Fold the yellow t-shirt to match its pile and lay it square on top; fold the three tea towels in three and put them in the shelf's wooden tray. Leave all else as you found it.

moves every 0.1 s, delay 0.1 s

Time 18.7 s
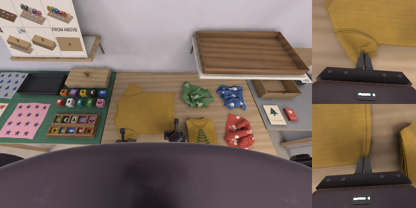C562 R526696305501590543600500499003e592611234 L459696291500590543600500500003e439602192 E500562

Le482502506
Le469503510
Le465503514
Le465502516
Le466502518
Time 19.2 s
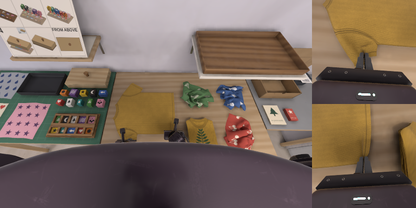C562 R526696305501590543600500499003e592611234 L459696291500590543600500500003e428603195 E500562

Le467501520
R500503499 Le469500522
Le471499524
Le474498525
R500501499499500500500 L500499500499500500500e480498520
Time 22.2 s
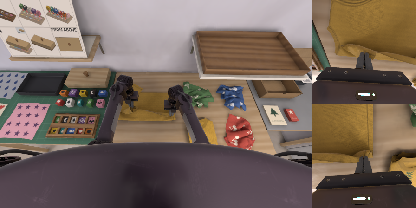C562 R526685331500598482600500499003e550618253 L460678342499598482600500500003e449616261 E500562

R501506505494500500500 L500514511494500500500
R500506504495500500500 L500514508495500500500
R500506502495500500500 L500513506495500500500
R500506501495500500500 L500512504495500500500
R500505501496500500500 L500512502496500500500
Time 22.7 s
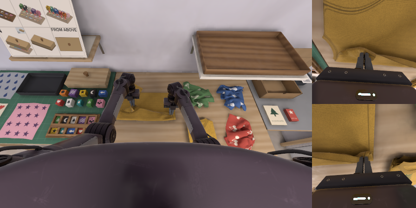C562 R526689334500596471600500499003e547615263 L460686348500595470600500500003e449609276 E500562

R500504500496500500500 L500511501497500500500e497483524
R500503499 L500507499498500500500
R500501499499500500500
L500499498
R501499498
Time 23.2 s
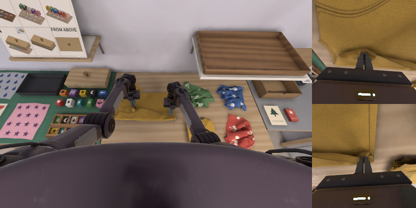C562 R526691334500594466600500499003e547612268 L460690348500594466600500500003e449604284 E500562

hold
hold
hold
R501499499 L500498498
L500498497
hold
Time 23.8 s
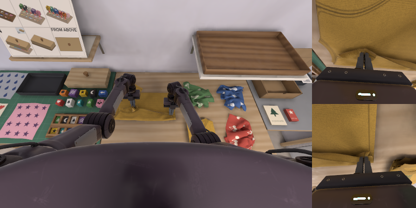C562 R527691334500594466600500499003e547613268 L460690348500594466600500500003e448604284 E500562

hold
hold
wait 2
Le497493509
hold
L500498499
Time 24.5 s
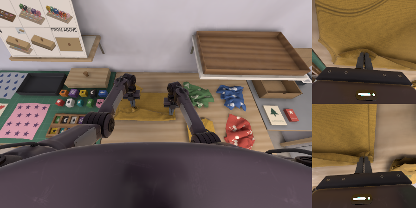C562 R527691334500594466600500499003e547613268 L460690348499594466600501500003e448603285 E500562

Re503496511
hold
Re504494514
Re505492517
Re505492517
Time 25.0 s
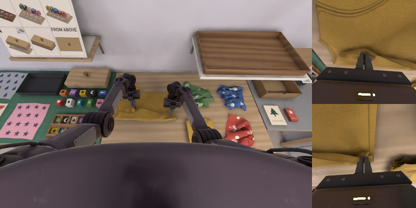C562 R526691334500594466600500499003e548611271 L460690348500594466600500500003e448603285 E500562

Re505492517
Re506490518
Re507488519
R500499499e507487521
Re507487521
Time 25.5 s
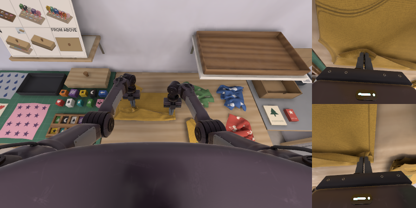C562 R526691334500594466600500499003e551608279 L460690348500594466600500500003e448603285 E500562

Re507486521
Re506484520
Re504483519
Re502484519
Re501484518
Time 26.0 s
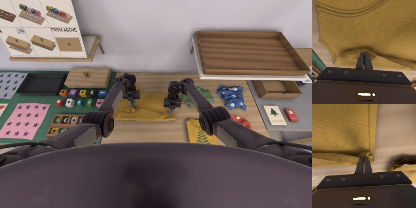C562 R526691334500594466600500499003e554601288 L460690348500594466600500500003e448603285 E500562

Re499484516
Re497484514
Re495485513
R500498498e493486512
Re492486511
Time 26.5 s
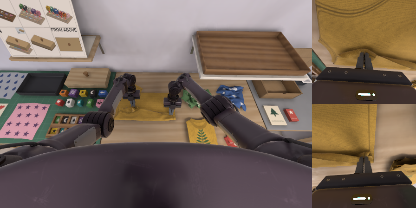C562 R527691334500594466600500499003e555594295 L460690348500594466600500500003e448603285 E500562

Re491487510
R500497497 L500497496
R501496494 L500494492
R501495491501500500500 L501491488501500500500
R501494489502499500500e516507495 L501489486502500500500
